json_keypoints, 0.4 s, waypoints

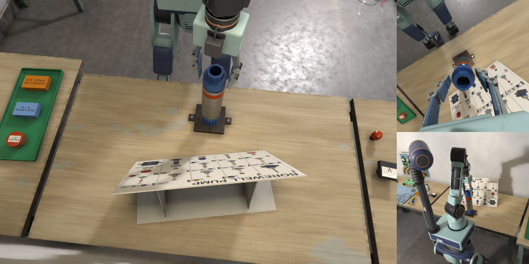R 409 101 248, -1 -1 -100, 24 97 -1, 72. Base. Camera 799 93 784, -40 -3 -92, -10 99 1
{"arm": {"points": [409.7, 101.4, 367.5, 397.6, 55.9, 247.8, 419.7, 145.6, 247.2]}, "base": [0.0, 0.0, 0.000]}

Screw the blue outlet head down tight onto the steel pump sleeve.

{"arm": {"points": [410.1, 101.4, 367.6, 399.7, 64.2, 247.9, 418.2, 137.3, 247.4]}, "base": [-0.1, 0.1, 0.000]}
